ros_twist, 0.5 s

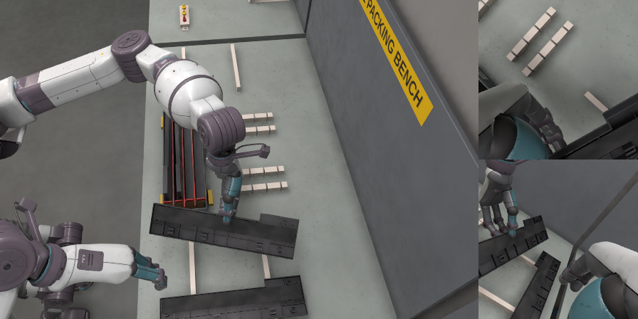R 559 -332 301, 0 0 -100, 100 0 0, 119, tips 21 -14 152, 30 130 154, 6 130 155. L 778 -155 177, -18 -72 -67, -16 -65 74, 8, tips 23 -48 150, 30 -75 153, 5 -77 153. Base. Camera 759 -589 1048, 6 57 -82, 99 -11 0

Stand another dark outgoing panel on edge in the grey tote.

right_twist: {linear: {x: 0.000, y: 0.000, z: 0.000}, angular: {x: 0.00, y: 0.00, z: 0.00}}
right_gripper: {position: 0.119}
right_thumb: {thumb_x: 0.000, thumb_y: 0.000, thumb_z: 0.000}
right_index: {index_x: 0.000, index_y: 0.000, index_z: 0.000}
right_middle: {middle_x: 0.000, middle_y: 0.000, middle_z: 0.000}
left_twist: {linear: {x: -0.043, y: 0.124, z: 0.039}, angular: {x: 0.37, y: -0.16, z: -0.59}}
left_gripper: {position: 0.000}
left_thumb: {thumb_x: 0.000, thumb_y: 0.000, thumb_z: 0.000}
left_index: {index_x: 0.000, index_y: 0.000, index_z: 0.000}
left_middle: {middle_x: 0.000, middle_y: 0.000, middle_z: 0.000}
cmd_vel: {linear: {x: 0.000, y: 0.000}, angular: {z: 0.000}}
